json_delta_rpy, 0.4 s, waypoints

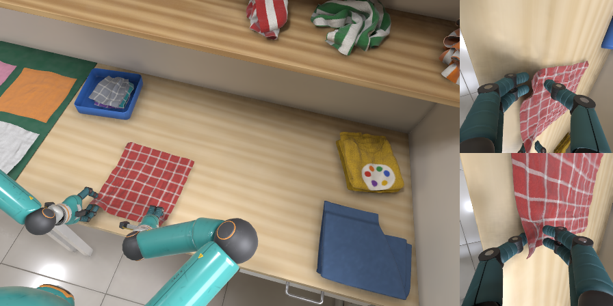R 465 -128 813, 60 12 -79, 79 4 61, 20, tips 0 -19 145, 12 18 147, -12 18 146. L 464 97 814, 62 -7 -78, 79 2 62, 24, tips 0 21 146, 12 -20 147, -12 -19 147. Base. Camera 141 -401 1842, 53 8 -84, 25 -97 6

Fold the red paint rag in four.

{"right": {"position": {"x": -12.8, "y": -18.4, "z": 1.7}, "rotation": {"roll": -0.5, "pitch": 5.2, "yaw": 0.0}, "grip": 0.23, "thumb": {"thumb_x": 0.0, "thumb_y": -5.5, "thumb_z": 0.0}, "index": {"index_x": 0.0, "index_y": 4.4, "index_z": 0.1}, "middle": {"middle_x": 0.0, "middle_y": 4.4, "middle_z": 0.1}}, "left": {"position": {"x": -13.3, "y": 17.8, "z": 1.4}, "rotation": {"roll": -0.1, "pitch": 5.2, "yaw": 0.0}, "grip": 0.23, "thumb": {"thumb_x": 0.0, "thumb_y": 3.2, "thumb_z": 0.0}, "index": {"index_x": 0.0, "index_y": -2.4, "index_z": 0.0}, "middle": {"middle_x": 0.0, "middle_y": -3.3, "middle_z": 0.1}}}
